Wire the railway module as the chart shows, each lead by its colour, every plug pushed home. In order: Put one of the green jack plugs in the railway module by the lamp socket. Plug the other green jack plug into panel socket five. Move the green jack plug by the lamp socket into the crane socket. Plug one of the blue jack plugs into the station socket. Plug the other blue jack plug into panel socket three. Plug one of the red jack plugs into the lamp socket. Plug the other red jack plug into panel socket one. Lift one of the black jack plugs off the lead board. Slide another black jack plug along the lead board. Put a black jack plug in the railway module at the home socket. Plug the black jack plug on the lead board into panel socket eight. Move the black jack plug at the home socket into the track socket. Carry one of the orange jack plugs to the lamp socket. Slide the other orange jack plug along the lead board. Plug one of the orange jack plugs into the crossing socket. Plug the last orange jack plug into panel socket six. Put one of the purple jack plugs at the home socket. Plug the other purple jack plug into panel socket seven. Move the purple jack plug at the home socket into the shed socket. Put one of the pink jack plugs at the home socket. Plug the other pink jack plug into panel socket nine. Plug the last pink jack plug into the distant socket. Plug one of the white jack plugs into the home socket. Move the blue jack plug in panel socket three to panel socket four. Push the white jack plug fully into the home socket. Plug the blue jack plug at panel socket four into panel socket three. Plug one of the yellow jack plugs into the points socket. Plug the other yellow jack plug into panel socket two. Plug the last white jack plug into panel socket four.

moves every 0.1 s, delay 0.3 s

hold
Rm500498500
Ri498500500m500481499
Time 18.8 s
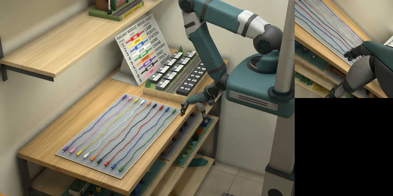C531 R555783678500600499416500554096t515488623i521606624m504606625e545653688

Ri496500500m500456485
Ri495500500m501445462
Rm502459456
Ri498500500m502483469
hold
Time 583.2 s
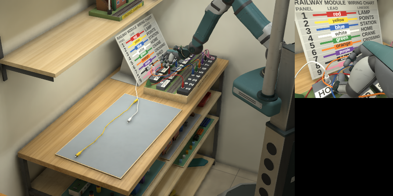C531 R524786809437577488477496597011t518529606i518565607m507543574e600671762

R523480497519484486500t500503499i500497499
R522488494520484485500t501506498i501494498m500500497
R521492492519483485500t500499500i500499500m500500501
R521494491519483485500t500498501
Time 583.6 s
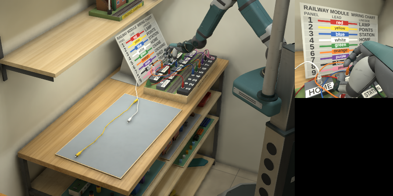C531 R532776809450587496461482590009t517530606i518565608m507543574e609662757

R521497490519483485500
R521499490519484485500
R521500490519484485500
R521502490519484485500
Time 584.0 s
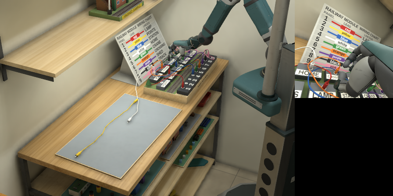C531 R542773807469594512436470571008t518531606i518563607m507543574e614657753

R521503490519483485500
R520504490519483485500
R520505490519484485500
R521508490519484486500
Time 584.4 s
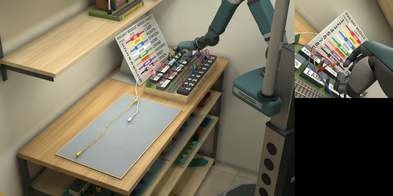C531 R551774803484593533416470544008t518530606i518563608m507543575e617654750

R521511490518484486500
R519516492516486487500
R516522496514489489500
R510529501509494493500
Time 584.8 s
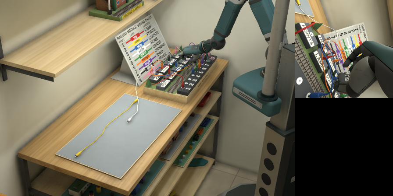C531 R560776800492583555403481515008t518530606i518563608m507543575e618654750

R504533505
R501523504
R501509502
R501500500
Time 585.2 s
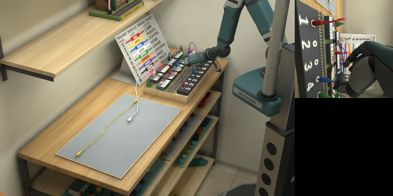C531 R565785799494574567400493500008t518530606i518563608m507543575e610661757

hold
R500501501
R500507506500501500500
R500513512500502500500
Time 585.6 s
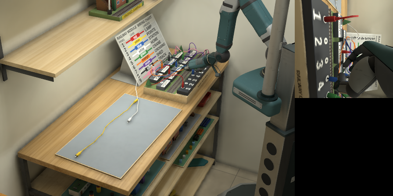C531 R566789800495574567400493500008t518530606i518563608m507543575e608663758

R501515515500503500500
R501512514500503500500
R501508511500502500500
R501504511500502500500
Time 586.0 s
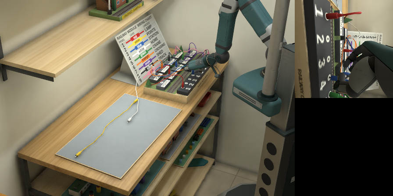C531 R566793803496574567400493502008t518530606i518563608m507543575e606667762

R501503510500502500500
R501502509500502500500
R501502506
Rm499501500
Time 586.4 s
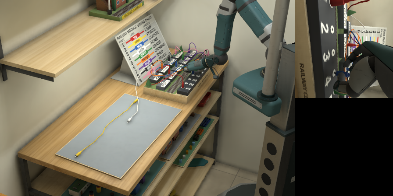C531 R566796808499574567400493506008t518530606i518563608m507543575e606669765

R500500501
hold
hold
R500500501t500505500i501495500m500500501
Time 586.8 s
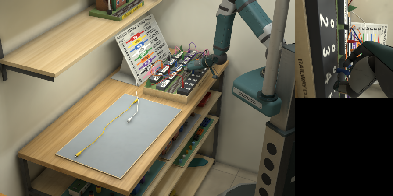C531 R566797810499574567400493507009t518530606i518563608m506544573e606670766

R500500502
Ri500495500
Rt500499500i500495500
Rt500497500i500495500
Ri501495500
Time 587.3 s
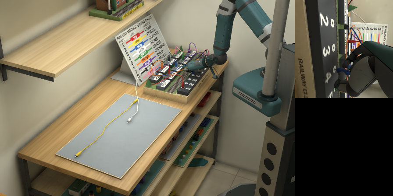C531 R567796810500574568400493507003t518534606i519559608m506544573e606670766

Rt500503499i501497498m500499501
Rt500508497i501494496m500500498
Rt501511495i502491494m500500497
R499501501m500500497
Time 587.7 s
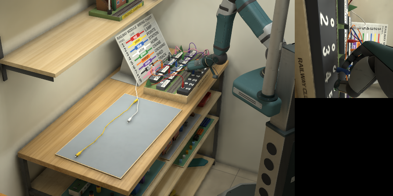C531 R567796810500574568400493507004t518531606i519556609m506544573e606670766

Rm500500497
R500499500m500500497
R500496500m500500497
R500494500t500509496i500490495m500500497
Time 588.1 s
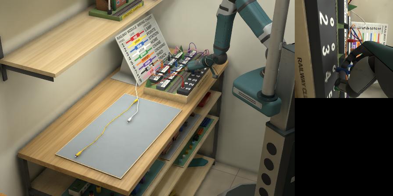C531 R567796810500574568400493507001t518535606i521556608m506544569e606670766

R500492500
R500491500m500500497
R500492500
R500496499t501508496m500501498
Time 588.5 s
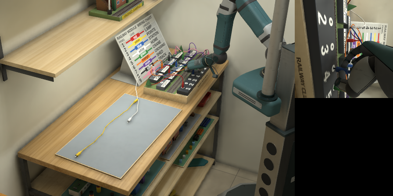C531 R567795810500574567400493507000t519535606i521556609m506544565e607669765

Rt500505497i499493496
Rt501504498i499494497
hold
Rt501505498
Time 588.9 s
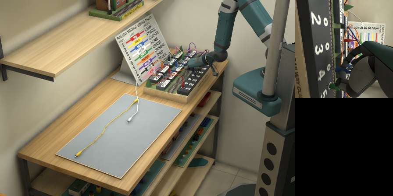C531 R567793810500574567401493507001t518535606i521556609m506545563e608667764

R500499500
R500496500
R499492498
R497492492502497500500
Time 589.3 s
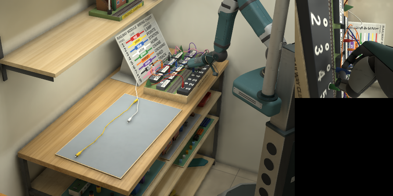C531 R566793810500574567400493507001t518534606i519556609m506545562e608667764

R494494486504494499500
R492497482505492499500
R491498480505492500500
R491499479506492500500
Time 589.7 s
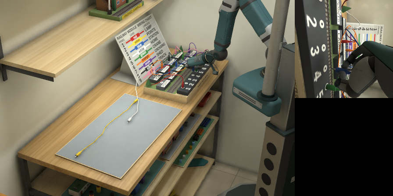C531 R566790808498573569400493504001t517534606i519556609m506545562e608665761

R491500480505492499500
R494500487503495500500
R498500495501498500500
hold
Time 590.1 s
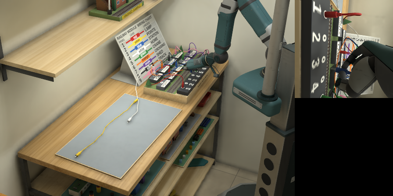C531 R562789800490567574400494492001t517534606i519556609m506545562e605665758

hold
R499503499
R499506499
R500508499
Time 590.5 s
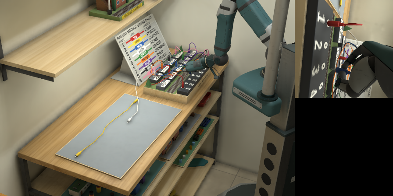C531 R561789798488566574401495489001t517534606i519556609m506545562e604665758

R500508499
R500507499
R499506500
R500505500
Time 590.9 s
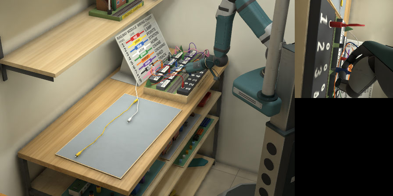C531 R560792798488566574401495489001t517534606i519556609m506545562e602668759

R500504500
hold
R500501500
hold
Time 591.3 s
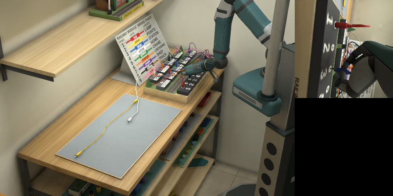C531 R560794798488566574401494489001t517534606i519556609m506545562e601670761

hold
hold
Rt501506497i501494496m500500501
Rt502509496i502491495
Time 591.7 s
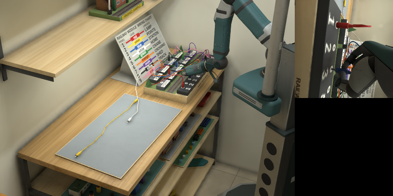C531 R560794798488566574401495489001t517534606i519556609m506545562e601670761

R500501500497502500500t502510495i502490494
R500502500494503500500
R500502501492504501500
R500503501492505501500t502511495i502489494
R500505500t502513493i503487492
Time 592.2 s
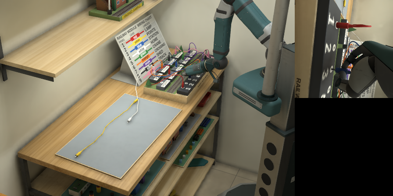C531 R560795798489569572401494491001t517534606i519556608m506545563e601670760

R501506500498501500500t502515492i503486491
R502507500t503517491i504484489
R503505500t503519490i504482488
R502505501t504520488i504481486m500500499
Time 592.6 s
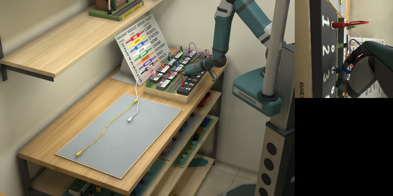C531 R561796798492574567400493496001t516534606i518556609m506545563e602669761

R500505502
R499506501
R499506500
R499507499
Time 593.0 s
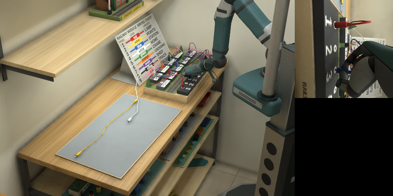C531 R561797798492574567400492497000t516535606i519556609m506545563e601670761

R499507498
R501507498
R502507499
R502507501
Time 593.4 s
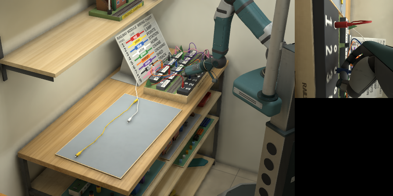C531 R560797798492574567400492496000t515535606i519556609m506545562e601670761

R502506501
R501505501
hold
R500502500
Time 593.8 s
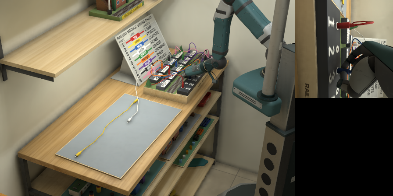C531 R561798798492574567400492496000t515535606i519556609m506545562e600671762

R499500500
hold
hold
R500500500i504480485
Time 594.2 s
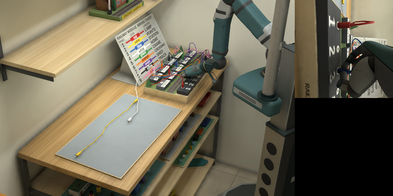C531 R561798798492574567400493496000t515535606i519556609m506545562e600671761

R500499500t504514493i502486490m500499503
Rt503503498i500499496m500499506
R500498499t503495501i499508498m500499509
R500497493500499500500t502493502i498510499m500501507
R500494487500497500500t501492502i498509500
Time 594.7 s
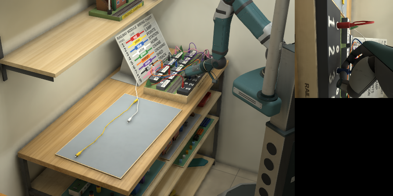C531 R561798798492574567400493496000t516535606i520556609m506544565e601671761

R501492485500497500500t500497500i499503501m500500502
R501489484500497500500t500500499
R500476485500497500500i500499500m500499501
R500461485500497500500m500499501
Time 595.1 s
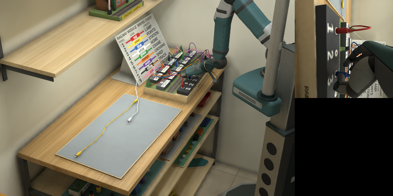C531 R561796793490574567400493493013t517528608i517566608m506545572e601668759

R497453486498498500500
R491453486494499501500m500500501
R476457484486503503500
R461463480478507504500
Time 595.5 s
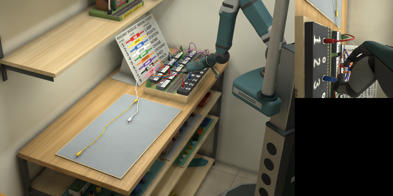C531 R560782787487575565401492489011t517529607i517565608m506543573e611656748

R449473478473511504500
R442483476472512503500
R439494474474512501500
R439503473476511500500
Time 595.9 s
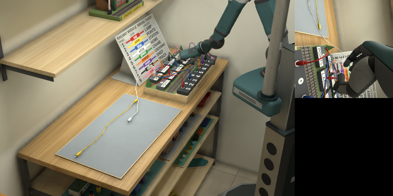C531 R543767778489591540401486505011t517529607i517565608m506544574e623648737

R439511473479511500500
R440518475481511500500
R446526480484511499500
R454533487487510499500
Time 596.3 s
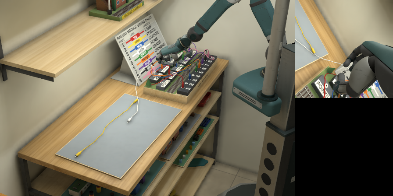C531 R521768768493599513403490523011t517529607i517565608m506544574e610654737

R464537495491508500500
R472540502495506501500
R479542507497504501500
R482543510498504500500
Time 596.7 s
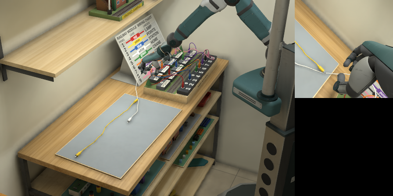C531 R502780762495600494407498537011t517529607i517565608m506544574e593667740

R483543511498504500500
R485541511498503500500
R491527508499502501500
hold
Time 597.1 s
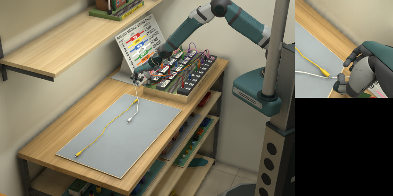C531 R493796765495599490410500543011t517529607i517565608m506544574e582681743

hold
hold
hold
hold
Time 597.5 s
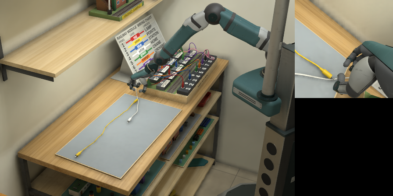C531 R491803767495599489411500545011t517529607i517565608m506544574e579687745

R497510493499500501500
R494520486498501501500
R493524485498501501500
R494520490498500501500
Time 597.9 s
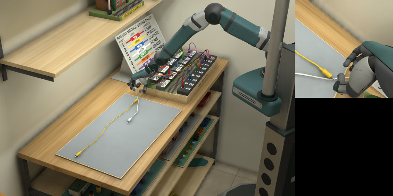C531 R491804766494599489411500545011t517529607i517565608m506544574e579688745

R497516495
R497512499
R495507502
R492503504
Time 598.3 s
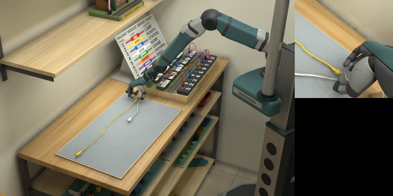C531 R488813762493599486411500546011t517529607i517565608m506544574e575695743

R491501505500501500500
R491501505
R491501505
R493501505
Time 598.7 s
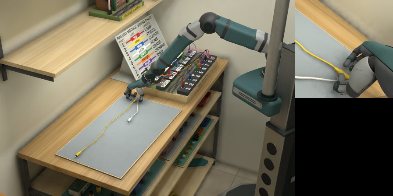C531 R485815763493599486411500546011t517529607i517565608m506544574e574699744

R498500504
R502499502
hold
hold
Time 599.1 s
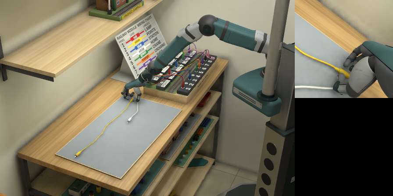C531 R483816765493599486411501546011t517529607i517565608m506544574e573701745

R501500500
hold
hold
R501501500
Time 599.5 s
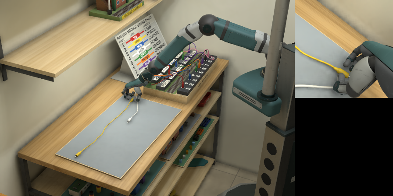C531 R483815765493599486411500546011t517529607i517565608m506544574e573701745

R501502500
hold
R501500500
hold
hold
